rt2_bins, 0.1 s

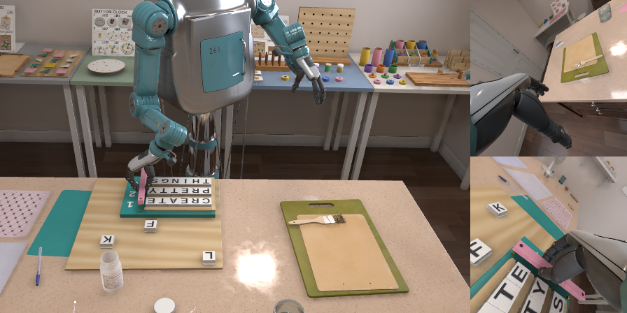R 223 -434 78, 0 0 -100, -63 -78 0, 13, tips 15 32 124, 22 59 126, 5 61 125. L 368 180 290, 0 0 -100, -100 0 0, 96, tips 15 12 123, 21 -106 124, 4 -106 125. Base. Camera 1261 -1027 960, -60 59 -54, 67 74 5

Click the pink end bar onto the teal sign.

0 128 128 127 128 128 128 255 128 128 128 128 128 128 128 128 128 128 128 128 128 128 128 0 128 128 128 128 128 128 128 128 128 128 128 128
